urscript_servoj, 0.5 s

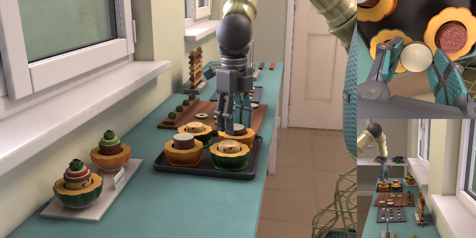R joints 138 -5 57 103 -40 -55 119, 550 248 103, -1 0 -100, -68 -73 1, 54. Torso joints 424. Camera 571 1182 431, 12 -94 -32, -99 -12 -4
servoj([2.4034, -0.0934, 0.9936, 1.7943, -0.6937, -0.9593, 2.0788])
rq_move(133)
set_torso([0.424])

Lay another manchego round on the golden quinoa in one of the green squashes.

servoj([2.3717, -0.1673, 1.0115, 1.6807, -0.6773, -0.9905, 2.0731])
rq_move(135)
